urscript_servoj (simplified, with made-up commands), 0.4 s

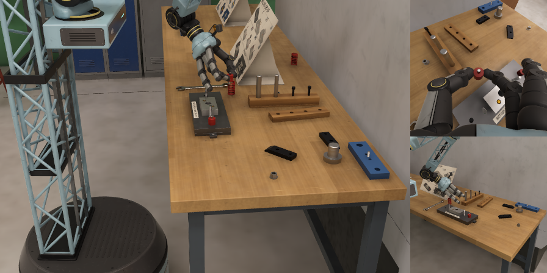R joints 20 60 44 144 52 -87 73, 558 13 138, 62 -45 -64, -57 -82 3, 18, tips 0 -22 175, 30 99 175, 0 19 177, -30 95 176. Torso joints 678. Base. Camera 517 -1674 775, -2 88 -47, 100 2 -1
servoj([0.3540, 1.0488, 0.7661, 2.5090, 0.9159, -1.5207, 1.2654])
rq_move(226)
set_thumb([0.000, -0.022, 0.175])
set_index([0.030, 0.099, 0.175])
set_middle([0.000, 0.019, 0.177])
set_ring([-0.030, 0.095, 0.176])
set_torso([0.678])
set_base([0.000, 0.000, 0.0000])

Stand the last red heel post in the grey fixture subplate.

servoj([0.1290, 1.2407, 0.8180, 2.4543, 1.1884, -1.7656, 1.5453])
rq_move(251)
set_thumb([0.000, -0.007, 0.169])
set_middle([0.000, -0.004, 0.167])
set_torso([0.677])
